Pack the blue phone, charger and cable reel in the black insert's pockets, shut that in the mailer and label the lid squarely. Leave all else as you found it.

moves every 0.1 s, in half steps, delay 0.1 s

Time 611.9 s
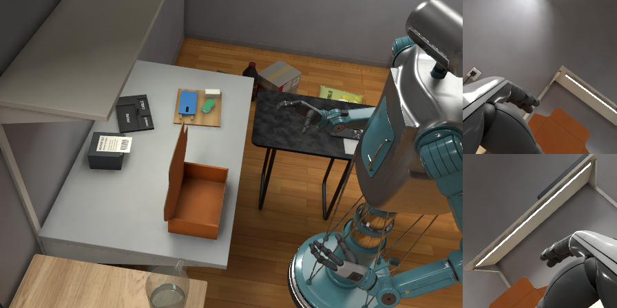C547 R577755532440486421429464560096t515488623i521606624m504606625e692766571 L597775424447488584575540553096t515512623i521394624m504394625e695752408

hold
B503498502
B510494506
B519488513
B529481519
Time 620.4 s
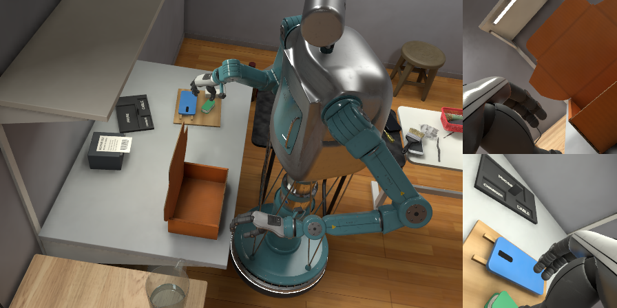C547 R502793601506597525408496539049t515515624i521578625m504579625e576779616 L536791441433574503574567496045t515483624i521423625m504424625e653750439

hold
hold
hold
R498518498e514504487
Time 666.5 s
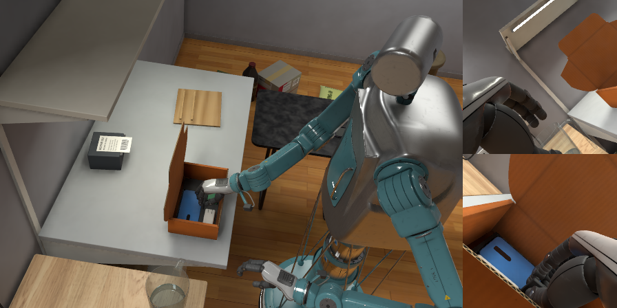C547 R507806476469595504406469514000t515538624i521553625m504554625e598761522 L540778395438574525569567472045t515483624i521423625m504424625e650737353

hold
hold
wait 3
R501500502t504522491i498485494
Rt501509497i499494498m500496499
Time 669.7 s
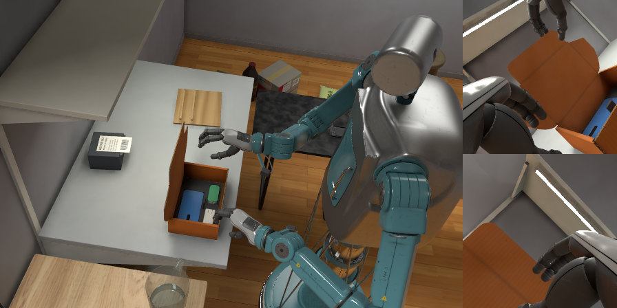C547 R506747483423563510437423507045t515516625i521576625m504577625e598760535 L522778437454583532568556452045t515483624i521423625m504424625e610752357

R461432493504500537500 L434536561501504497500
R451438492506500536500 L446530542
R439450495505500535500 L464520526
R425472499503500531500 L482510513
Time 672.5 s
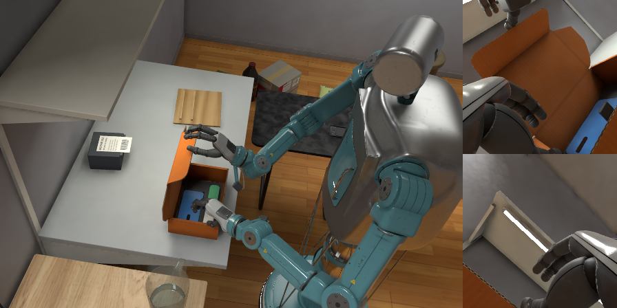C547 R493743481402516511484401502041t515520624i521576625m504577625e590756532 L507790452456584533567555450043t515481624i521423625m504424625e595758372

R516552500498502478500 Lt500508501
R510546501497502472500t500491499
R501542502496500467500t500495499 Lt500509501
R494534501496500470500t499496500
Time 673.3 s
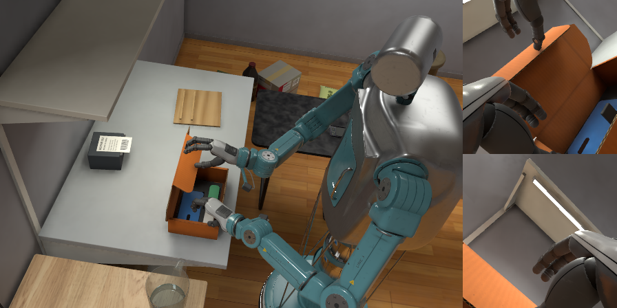C547 R495754481414550510450413506052t515509624i521576625m504577625e596760532 L507788452457584533567554450050t515488625i521423625m504424625e594758372

R477416509497500476500t499503500e457474491 L472440442499492498500t500495500
R475422532497496476500t500505500e456470517 L461448423498490497500t500494500
R482442560498488478500t500506500e468470552 L454456416498490497500t500495499
R500470589499484479500e497476591 L443460422498490497500
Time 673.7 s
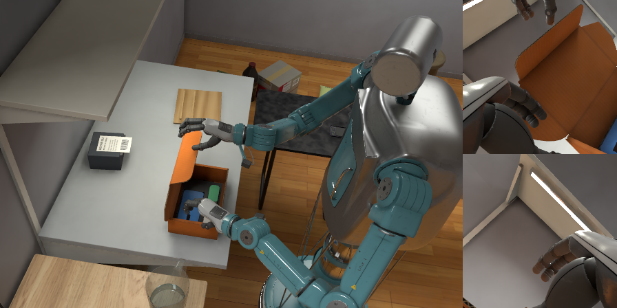C547 R491739485423564508436423506049t515513624i521577625m504577625e588755532 L501776439456585530571553453047t515485625i521423625m504424625e591751364

R516494605500480481500t500503500e521478616 L429462437498490497500
R513514611500478481500e532472626 L413464461499490498500t500499500
R501524609501476478500e531456624 L405470485497492499500
R482534605503476477500e521442609 L412478509
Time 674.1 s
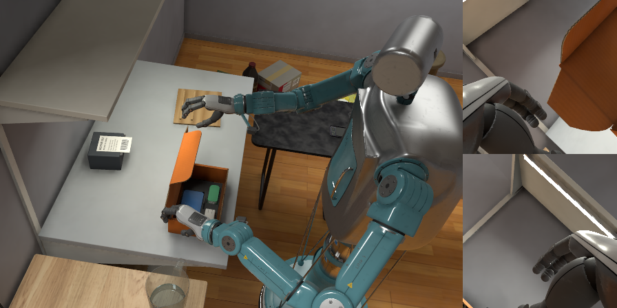C547 R494739506433574498426433496045t515516624i521577625m504577625e591750553 L485769428456586526575551457045t515483624i521423625m504424625e582742358

R467540600503476477500 L427484526499498498500
R459548590502478476500 L446492538
R457552580501480478500 L459498541
R461556552501486486500 L471502536
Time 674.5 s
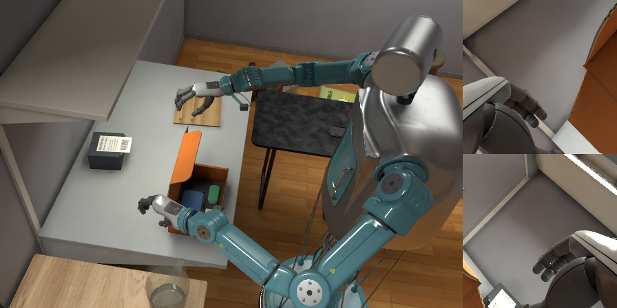C547 R487748525447584490418446481045t515517624i521577625m504577625e593737573 L471766433457587525576550458045t515483624i521423625m504424625e569739367

R467558522 L477500528
R474558499 L489500516
R476556491
R480548491 L500500500
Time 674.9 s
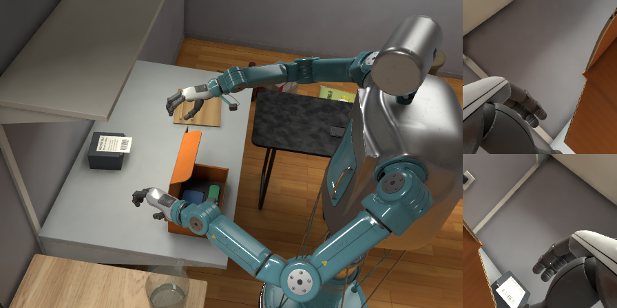C547 R481759530451586487417449477045t515517624i521577625m504577625e590734573 L467766438457587524576550458045t515483624i521423625m504424625e565739374

R484536493
R491520496500500500500
hold
hold
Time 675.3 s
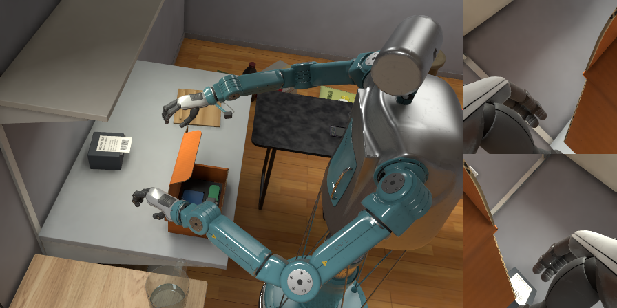C547 R478766529451586487417449477045t515517624i521577625m504577625e588736569 L467766438456587524576550458045t515483624i521423625m504424625e565739374

hold
R501506495t500495500i500506500m500506500 L504506507t500506500i500495500m500494500
R504510488t500489500i500512500m500512500 L507510512499500503500t500512500i500489500m500488500
R506508482499498503500 L510508517
R507502481500498504500 L512502516502498503500
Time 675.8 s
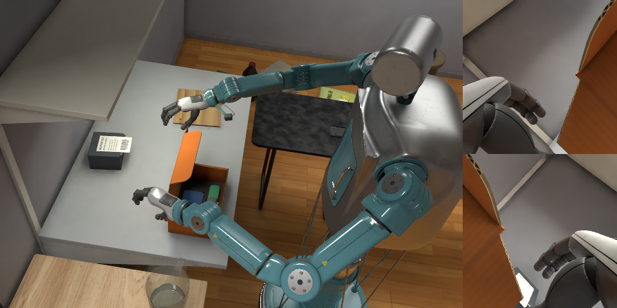C547 R478767527451586487417449477060t515510624i521585626m504585626e588737568 L468767440456586524575551458060t515491624i521415626m504415625e565740375

R516502483501500506500 L517500513501500506500
R522502487501500506500 L524502509500500507500
R526502489500500507500 L528502504500500507500
R526504489501500506500 L529504506501500506500
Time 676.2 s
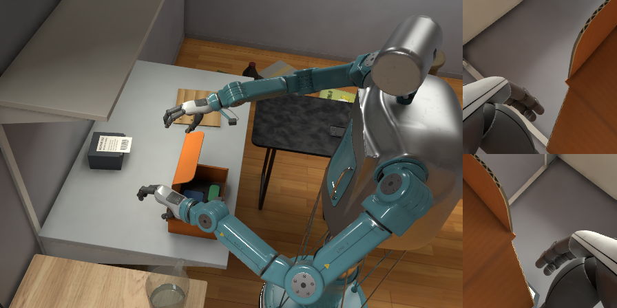C547 R482767524447584488419446476068t513506624i521588625m504588625e591741567 L472767442452584524573554458068t514495624i521412625m504412625e569744376

R525506487t503500500 L527506507
R523506484 L527508510t503500501
R528506481t505500500 L531506512t505499501
R532506476497500499500t507500501 L535506516503500498500t507499501
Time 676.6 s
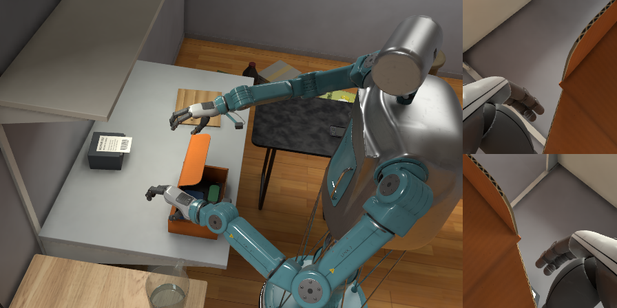C547 R487768522446583489420444476069t511504624i521588625m504588625e596745567 L477768443450583524572555458069t510496624i521412625m504412625e574748375

R534506468492500498500t508501501 L541508522505500497500t509498501
R533506461489500497500t509502501 L543508528510500497500t510497501
R528508457486500499500t508503501 L540506535514500496500t509496501
R524506455485500502500t506503501 L534504540514500496500t507497500
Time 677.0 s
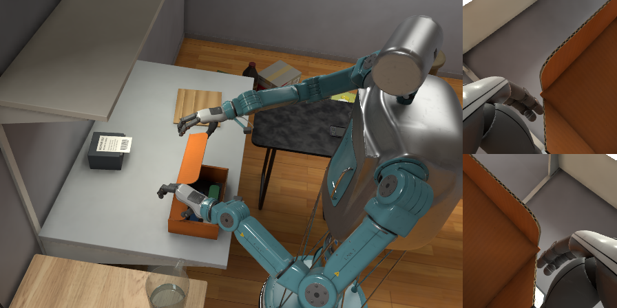C547 R494769516447583484420444478070t515504624i521588625m504588625e601748566 L486769447452583528573556460069t515496625i521412625m504412625e579751375

R520506455488500503500e515526475 L529504541513500499500t505497500
R519508458490500503500e514526473 L530508538511500503500
R527516467495500508500t500502500i500497500m500499500e533530473 L533516524507500508500t503498500
R535528481499500514500t499506500i500495500m500497500e551536472 L538528509504500514500t502498500
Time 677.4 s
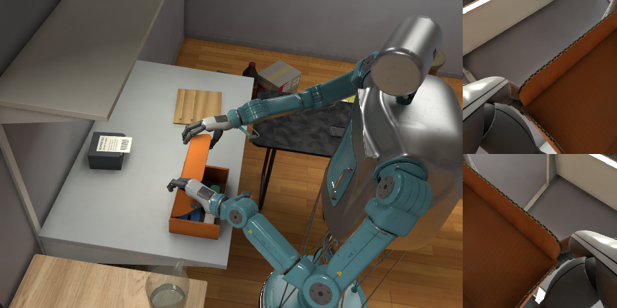C547 R498770507445580478421441482068t517505625i521589625m504588625e604754562 L492770455451580535572559465068t518494625i521412625m504412625e584757379

R539538491501500518500t499510499i500492500m500496499e565538468 L539538500504500519500t501499500
R537546496501500521500t500507500i500495501e569540460 L539546495502500520500
R534552498502500522500i500495500m500496500e569536451 L535550493502500520500t499500500
R533556501504498519500t501502500e561528458 L533554492501502518500
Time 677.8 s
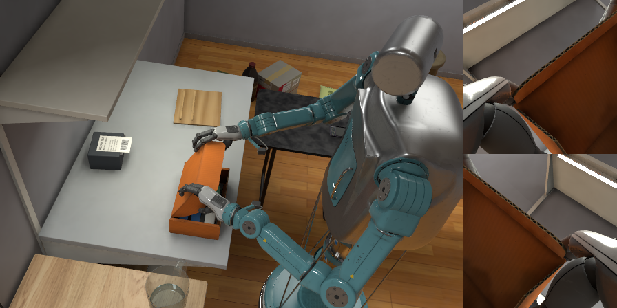C547 R505777506435572478430431482057t515512625i521584626m504585625e616761555 L499777454442573536564568466066t518493625i521411625m504412625e596763382

R532548514506488506500t501500500i500498500m500499501 L528546481498512508500t499501500
R530538526506478491500t501501500i500498500m500498500 L524536469492522495500
R531536524508482479500t501500500m500498500 L524534469487518482500
R533542513512492469500t500496500i500501500m500502500 L528538481482508474500t499501500
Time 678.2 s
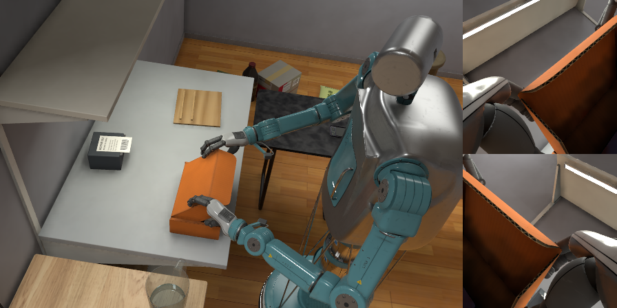C547 R512785509436572474433431472055t515513625i521584625m504582625e623761558 L505786450444572540559569458067t516494625i521411625m504412625e602762376

R530544503513498467500t500492500i500505500m500507500 L528540492480502470500
R522536501513500471500i499505500 L517534494482502474500
R513500502509504480500i499503500 L497506490487502482500
R509458504504508488500 L474472488491504489500i500502500
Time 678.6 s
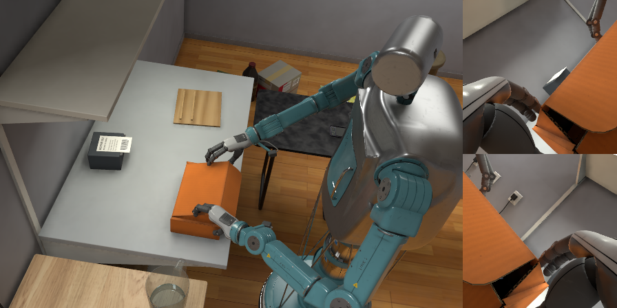C547 R518793510452586480421448466067t515506625i521590625m504587625e619754568 L510793448459586531569551449068t516494625i521410625m504412625e596756368

R509422504502510492500i500499500e488476526 L451444485492506491500
R509404504502514492500e481474526 L434438484489508490500i500502500
R509396499502516492500i500498500 L417460494488510491500i500501500
R510400489503518489500 L408490506485512495500i500499500
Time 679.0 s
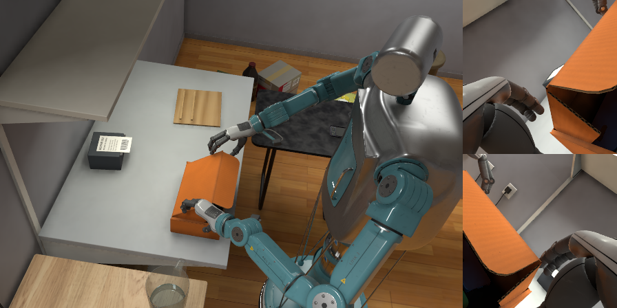C547 R520777511457589486415454472068t515505625i521589625m504588625e616750573 L500783444466590526569543442067t515494625i521412625m504412625e581745362

R504420460502522487500 L405516520483512499500i500499500
R499446428502526487500 L411534526483512499500
R494478405502528487500 L433556529486508499500
R492500397502526487500e433534374 L459574529489506502500
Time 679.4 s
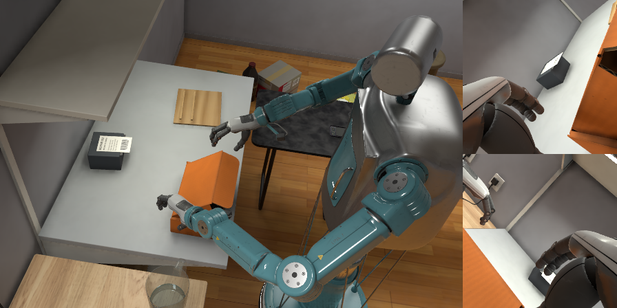C547 R521763501463592493409462486068t515505625i521588625m504588625e606752565 L481788448470594518565534432067t515494625i521412625m504412625e563735372

R491512393501524490500e443522375 L490578530
R490514394501522490500 L507564524
R491514400501522490500 L520544514
R491512412502520492500 L519518505
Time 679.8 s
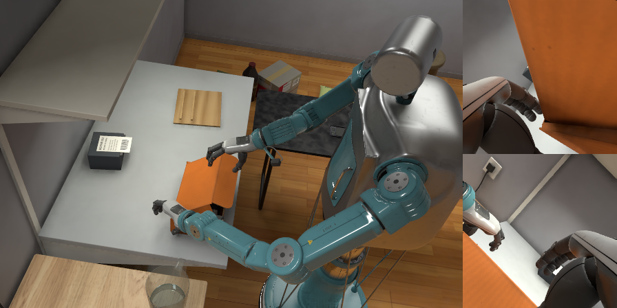C547 R519765479470595500405470502068t515505625i521588625m504588625e594757539 L479802453470594515563532429067t515494625i521412625m504412625e558736384

R495508433501514495500 L512506500
R497504457500508496500e479486461
R498502480499504498500e484488489 L501500502
hold
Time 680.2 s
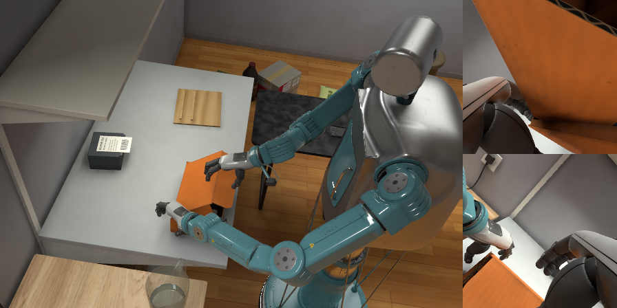C547 R519767467474596504404474511068t515505625i521588625m504588625e589756522 L481804453469594515563532430067t515494625i521412625m504412625e560739384

hold
hold
R503518501499502498500t500504500i500496500m500496500 L512500500
R504536502500504496500 L522500501500502500500t500493500i500505500m500503500
R499540503 L526502501t500499500i500502500m500502500
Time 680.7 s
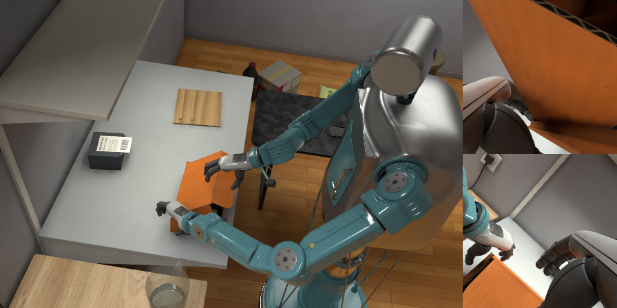C547 R519768467474597503404474512067t515506625i521587625m504587625e588755522 L482803453469594516563532430067t515494625i521412625m504412625e561740384

R489534502t500505500i500496500m500498500 L523500500500502500500t500496500i500504500m500502500
R481534504t500501500i500499500m501500500 Lt500486499i500510500m500506500
R475532506499500498500t500503500i500497500m500498500 L504500500t500498500i500502500m500501500
R470528504499500494500t500500499i500501500m500501500 Lt500503500i500499500m500501500
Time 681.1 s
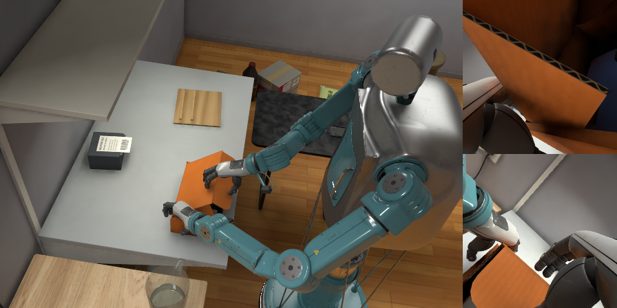C547 R517775467476597504404476513059t515509625i521583625m504584625e590757522 L486803453470594516562532429057t515488625i521416625m504415625e564742381

R469526503499500491500t500501500e475482506 Lm500499500
R478528502501500497500m500501500e476484514
R490532503500500504500i500501500e494496518
R505534501500500512500t501504500
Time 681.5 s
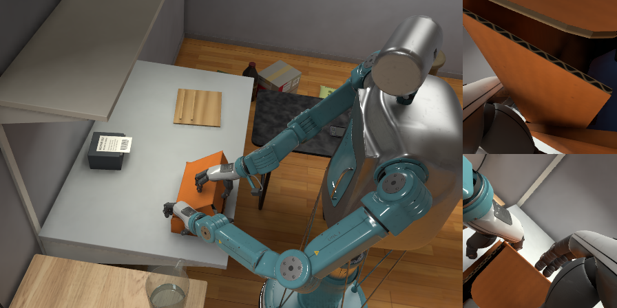C547 R512781468480598503403480513062t514507624i521583625m504585625e586754523 L486804453470594516563532429060t515490625i521415625m504416625e564742381

R513534499501500513500 Li501501500
R512532497502498511500t500503500i500499500
R509530499501498506500t500505500i500496500m500497500
R504522500499500503500t500508500i500494500
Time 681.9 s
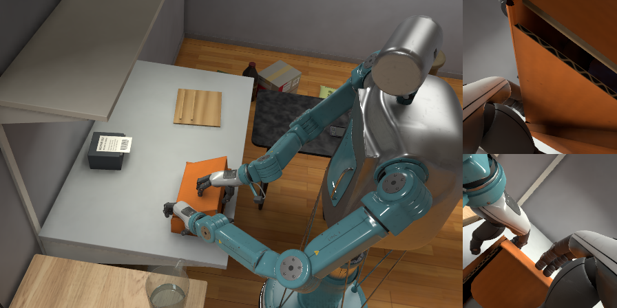C547 R513787468472596504405472513064t515506624i521585625m504586625e590756525 L486804453470594516563532429060t515491625i521415625m504416625e564742381

R503512501i500495500 Li501501500
Ri500497500 Li501502500
hold
hold
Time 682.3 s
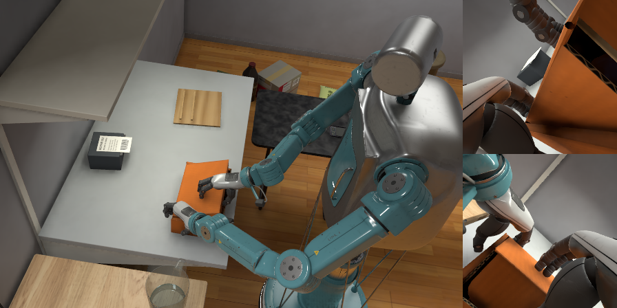C547 R514789468470595504406470513062t515507624i520583625m504585625e591757525 L486804453470594516563532429060t515491625i521415625m504416625e564742381

R504506500500500488500t500504500i500498500m500499500
R511508498498500478500t500499500i500499500m500499500
R513512499497500476500i500501500m500501500
R515516498496500479500t500498500i500501500 Li500501500
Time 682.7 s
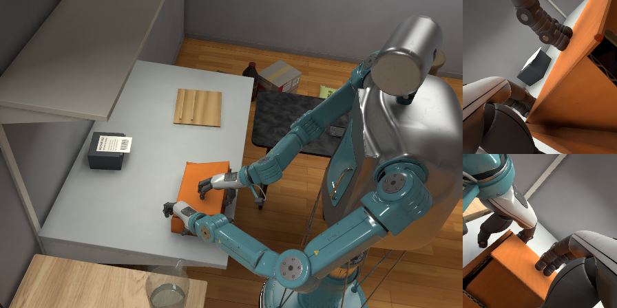C547 R515790468478598503403478513065t515506624i521584625m504587625e590757524 L486804453470594516563532429059t515491625i522416625m504416625e564742381

R513524499t500497500i500502500m500501500
R511530498499500494500t500497500i500502500m500501500
R509532499t500493500i500510500m500506500
R506528499t500496500i500510500m500506500
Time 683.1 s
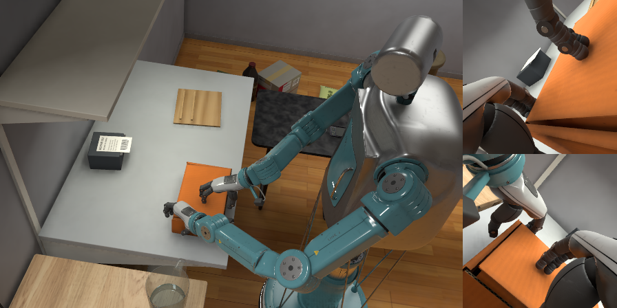C547 R517794467485599502402485513071t515503624i521587625m504591625e591757524 L486804453470594516562532429059t515491625i522416625m504416625e564742381

R504520500m500505500 Li499500501
R500506500i500501500m500504501 L497500499
R497484502500500493500i500498500m500504501 L484496500
R494460506499500491500e480486505 L472486500
